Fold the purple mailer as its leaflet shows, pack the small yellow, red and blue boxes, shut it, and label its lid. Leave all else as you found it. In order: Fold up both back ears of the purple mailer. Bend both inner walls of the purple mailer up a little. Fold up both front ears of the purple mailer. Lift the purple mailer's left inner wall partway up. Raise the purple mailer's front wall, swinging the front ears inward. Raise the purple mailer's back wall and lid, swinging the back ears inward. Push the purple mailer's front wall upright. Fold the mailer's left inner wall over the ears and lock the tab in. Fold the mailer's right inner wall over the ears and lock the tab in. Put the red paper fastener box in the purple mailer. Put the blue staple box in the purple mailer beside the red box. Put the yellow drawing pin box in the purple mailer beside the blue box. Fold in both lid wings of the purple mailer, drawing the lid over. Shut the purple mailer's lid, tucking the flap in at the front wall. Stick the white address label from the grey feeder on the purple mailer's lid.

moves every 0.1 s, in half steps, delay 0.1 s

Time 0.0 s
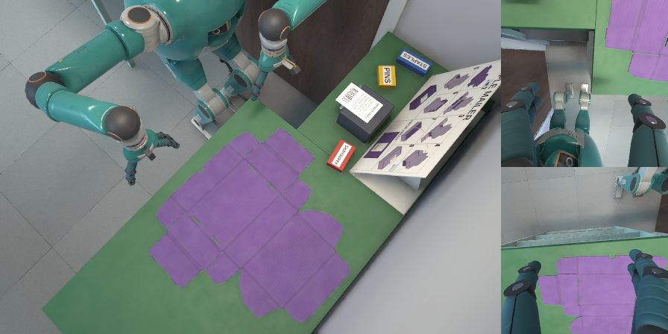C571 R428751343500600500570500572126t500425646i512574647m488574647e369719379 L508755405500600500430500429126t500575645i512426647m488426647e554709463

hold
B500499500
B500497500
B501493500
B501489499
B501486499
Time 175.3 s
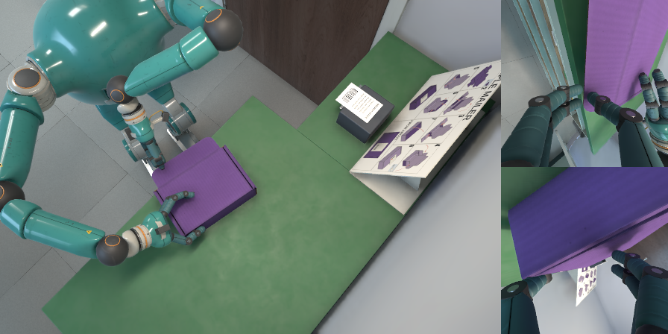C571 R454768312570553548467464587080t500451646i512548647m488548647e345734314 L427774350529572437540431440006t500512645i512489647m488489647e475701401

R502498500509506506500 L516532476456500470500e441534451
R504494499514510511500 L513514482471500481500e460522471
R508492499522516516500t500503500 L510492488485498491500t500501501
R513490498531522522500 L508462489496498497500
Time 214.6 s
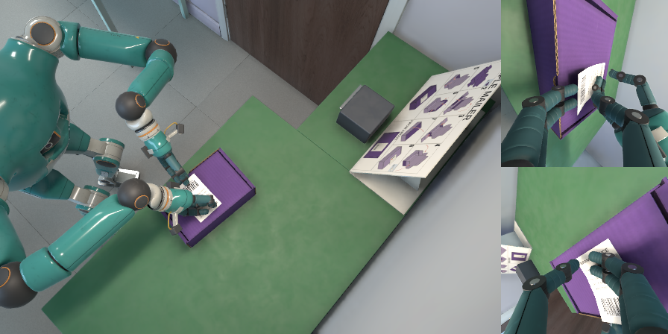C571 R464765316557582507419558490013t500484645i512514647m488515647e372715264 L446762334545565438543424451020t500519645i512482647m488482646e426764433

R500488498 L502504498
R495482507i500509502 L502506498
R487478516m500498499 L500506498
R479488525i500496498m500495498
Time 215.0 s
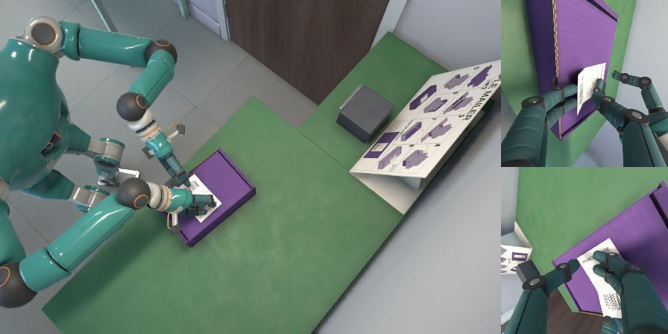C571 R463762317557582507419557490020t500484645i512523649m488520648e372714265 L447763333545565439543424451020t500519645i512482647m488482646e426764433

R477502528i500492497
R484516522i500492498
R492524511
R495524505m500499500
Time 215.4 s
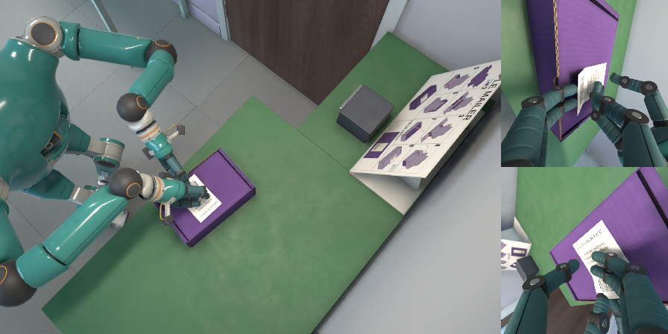C571 R459763322557582507419557490015t500484645i512517647m488516646e372714265 L447763333545565438543424451020t500519645i512482647m488482646e426764433

R498518502
hold
hold
Ri500504501m500502501
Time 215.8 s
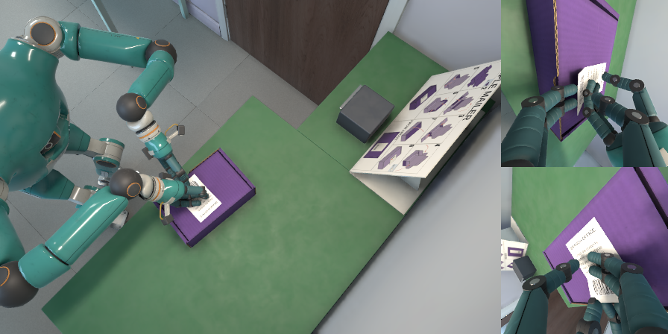C571 R458766322557582507419558490011t500484645i512512646m488513646e372715264 L446763333545565438543424451020t500519645i512482647m488482646e426764433

hold
Ri500505502m500503502 L495502507
L489502514
Ri500506502m500504502 L494500511
R502508500i500506502
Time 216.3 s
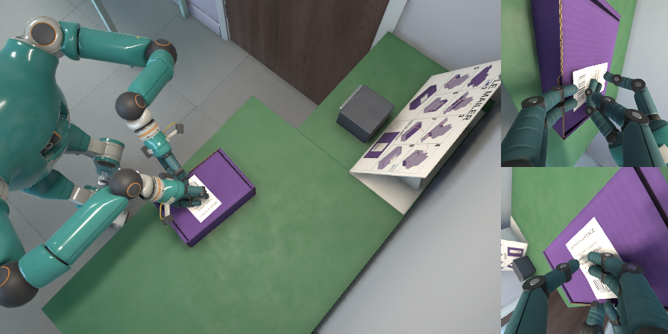C571 R458766322557582507419558490012t500484645i512513646m488513646e372715265 L445763335545565438543424451020t500519645i512482647m488482646e426765434

Ri500507502m500505501
L500500500
Ri500507502m500505502 L500498502
Ri500508503m500505502 L498484512
L500472524502502500500
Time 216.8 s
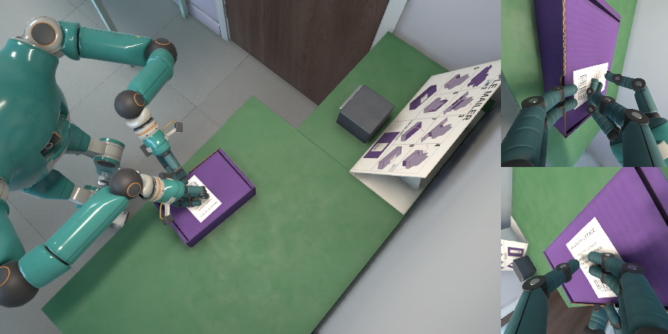C571 R458766322557582507419558490012t500484645i512513646m488514646e372715265 L445762336545565439543424451020t500519645i512482647m488482646e426764435

Ri500508503m500506502 L518476538508508503500
Ri500508503 L541486546511514504500
L555492546511518504500
Ri500509503m500506502 L560494541513518504500
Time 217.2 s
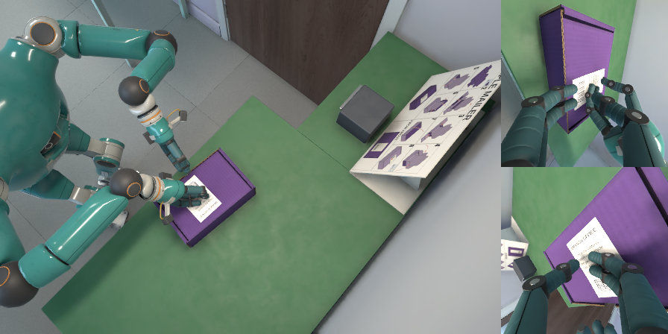C571 R458765322557582507419558490013t500484645i512514646m488514646e372715265 L449758343540568439542427445020t500519645i512482647m488482646e427761440

L566500519513518504500
L568508496513518504500
L565514475513518504500
Ri500509503m500506502 L561514464513518504500
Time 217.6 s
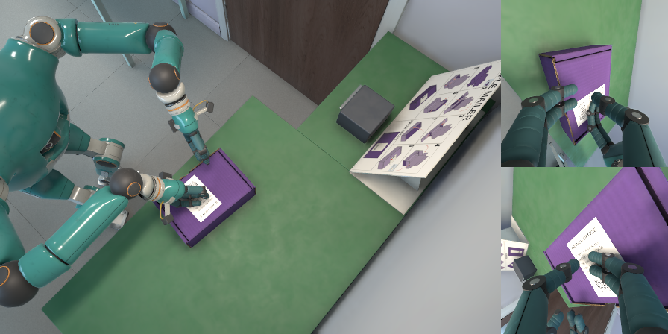C571 R458765322557582507419558489013t500484645i512514646m488514647e372715265 L462758347529576442535435433020t500519645i512482647m488482646e427756441

Ri500510503 L560520460513516504500
L555524463511514504500
L536528478508508501500
L516528491
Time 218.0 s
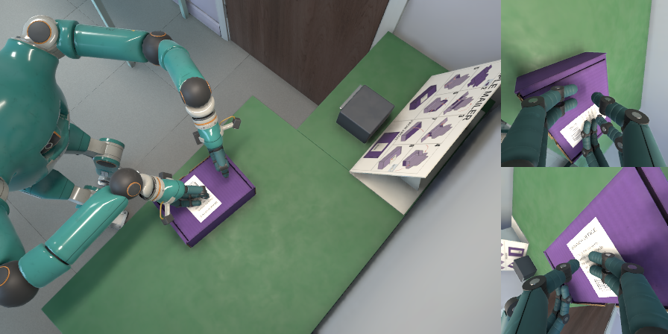C571 R458765322557582507419558490013t500484645i512514647m488515647e372715265 L475763339518582446528443422020t500519645i512482647m488482646e427748425

R498510500m500507501 L506524499500500498500
R496508499 L502520500
R491508492i500510502 Lm500498501
R484508485i500510502
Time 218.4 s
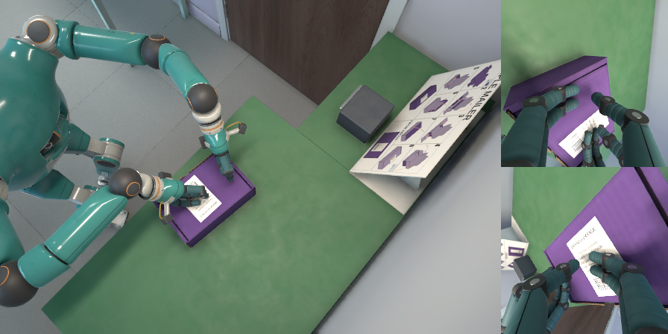C571 R458765322557582507419558489014t500484645i512515647m488516647e372715264 L476765339519583447527444422017t500519645i512485645m488485645e427749426

R477510478i500510502e475496481 Li500495502m500496502
R478508476m500504501 Li500494502
R497498469 Li500493502m500495502
R520492465i500508502m500503501 Li500493502m500494502
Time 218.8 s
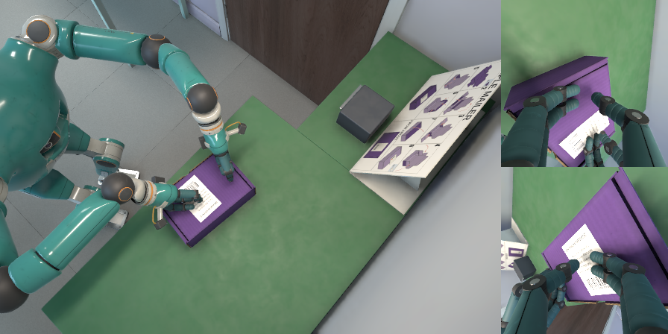C571 R453765318557582507419558489016t500484645i512517647m488518647e367714261 L476765339519583447527444422017t500519645i512485646m488485645e427749425

R533502461m500499500 Li500492502
R536514466i500502500m500496499 Lm500493503
R531516485i500501501m500495499 Li500491503
R527514507i500502501 Lm500493503
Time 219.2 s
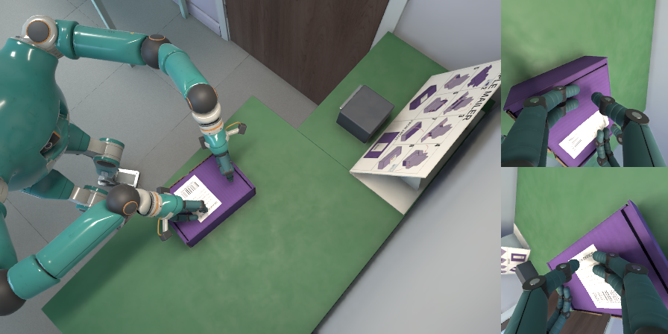C571 R459764311557582507419557490017t500484645i512518646m488518647e368716261 L476765338519583447527444422017t500519645i512485646m488484646e427749425

R533510522i500503502 Li500491503m500492503
R539508531 Li500490503
R543508536 Lm500492503
R535506534
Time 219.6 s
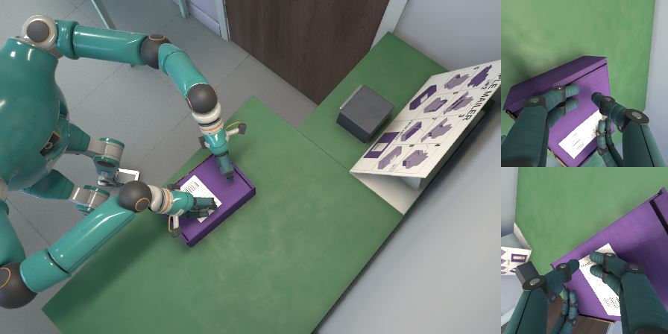C571 R465765315557582507419557490014t500484645i512515646m488515646e373716265 L476765338519583447527444422018t500519645i512484646m488484646e427749425

R503498529i500505503e511490516 Li500489502m500491503
R472492523e490484498
R456500521e480488486
R458514519i500501500 Li500489503m500490503
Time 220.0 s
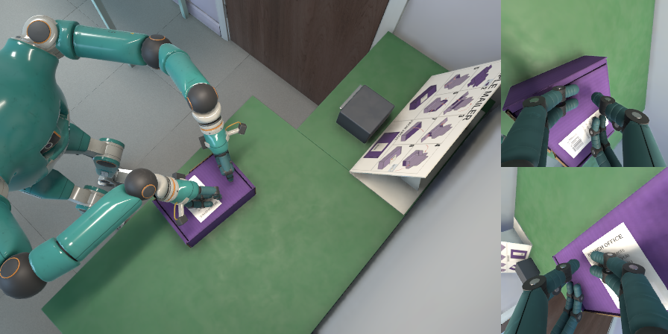C571 R464764322557582507419557489016t500484645i512519649m488515646e375714267 L476765338519582447527443422018t500519645i512483646m488483646e427749425

R488516522i500498499 Li500489503
R515510529i500500499 Li500488503
R508498534
R486490536 Lm500490503
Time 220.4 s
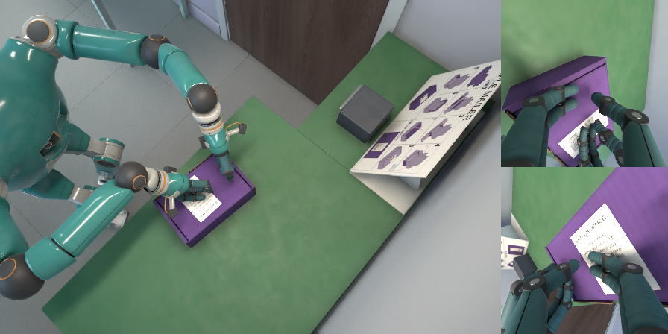C571 R462765328557582507419557490013t500484645i512514646m488515646e377713270 L476765338519582447526443422019t500519645i512483646m488483646e427749425

R471500536
R470516531i500501500 Li500488503
R476516512i500499500
R479508490 Li500487503m500489503
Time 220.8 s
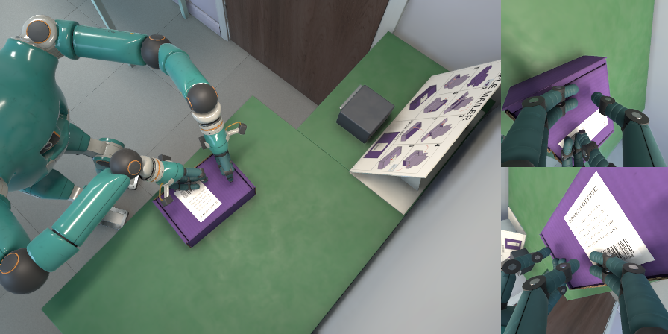C571 R456766335557582507419558489012t500484645i512513646m488513646e377713270 L476765338519582447526443422019t500519645i512483646m488483646e427749425

R474506475i500502501m500503501
R467506466i500504501e465496470
R466506464m500504501e461498467
R467506466i500505502m500505502e463500469 Lm500489503
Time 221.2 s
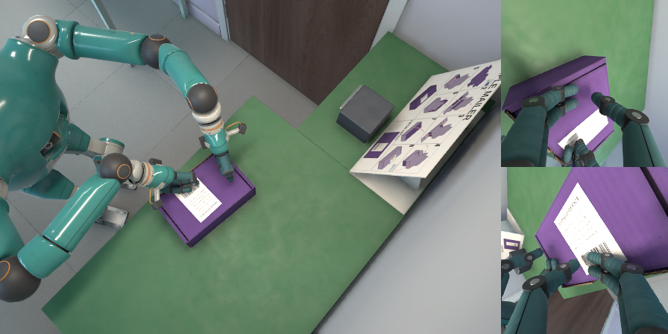C571 R449766330558581507419558490011t500484645i512512646m488512645e371712264 L476765338519582446526443422019t500519645i512483646m488483646e427749425

R480506476i500505502m500505502 Li500487503
Ri500506502m500506502
Rm500506502 Li500487503m500489503
Ri500506502
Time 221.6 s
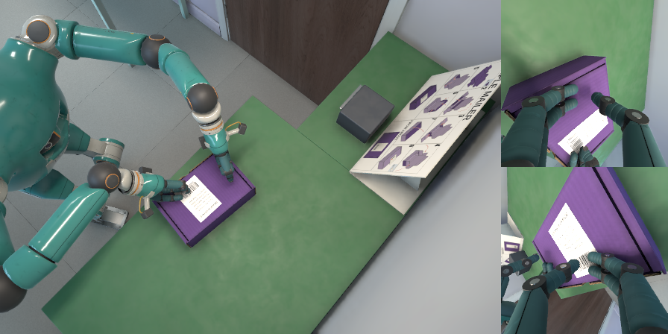C571 R446766326558581507419558490012t500484645i512513646m488513646e368712262 L476765338519582446526443422019t500519645i512483646m488482647e427749425

R504506499m500507502
R518508511i500507502 Li500486503m500488503
R532508524m500507502
R541510532i500506502m500505502
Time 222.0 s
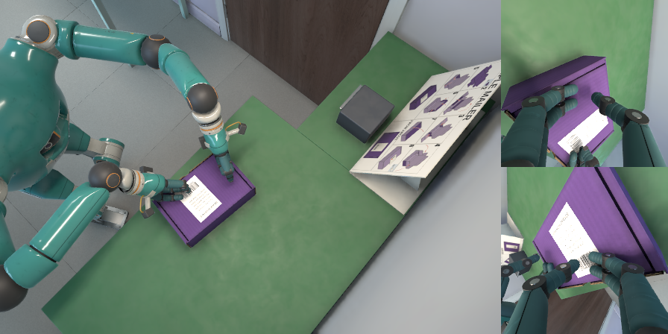C571 R448765328557582507419558490014t500484645i512515646m488516647e371712265 L476765338519582447526443422020t500519645i512482647m488482647e427749425

R545510534
R538510529
R528510517m500504502
R522510500
